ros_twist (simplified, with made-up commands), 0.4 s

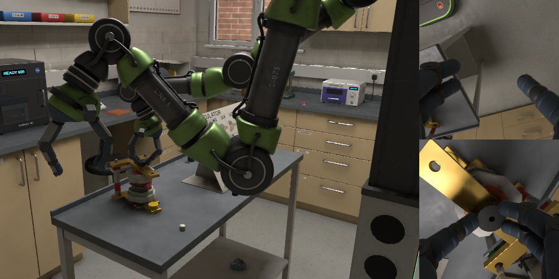R 636 28 162, 17 10 -98, 84 51 19, 20, tips 0 -18 144, 12 18 145, -12 20 146. L 387 459 333, 0 0 -100, 40 91 0, 60, tips 0 39 145, 12 -38 146, -12 -38 147. Base. Camera -182 883 590, 52 -80 -29, -83 -55 2

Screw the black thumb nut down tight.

right_twist: {linear: {x: 0.002, y: 0.009, z: -0.001}, angular: {x: 0.00, y: 0.00, z: -2.04}}
right_gripper: {position: 0.005}
right_thumb: {thumb_x: 0.000, thumb_y: 0.000, thumb_z: 0.000}
right_index: {index_x: 0.000, index_y: 0.000, index_z: 0.000}
right_middle: {middle_x: 0.000, middle_y: 0.000, middle_z: 0.000}
left_twist: {linear: {x: 0.000, y: 0.000, z: 0.000}, angular: {x: 0.00, y: 0.00, z: 0.00}}
left_gripper: {position: 0.060}
left_thumb: {thumb_x: 0.000, thumb_y: 0.000, thumb_z: 0.000}
left_index: {index_x: 0.000, index_y: 0.000, index_z: 0.000}
left_middle: {middle_x: 0.000, middle_y: 0.000, middle_z: 0.000}
cmd_vel: {linear: {x: 0.000, y: 0.000}, angular: {z: 0.000}}
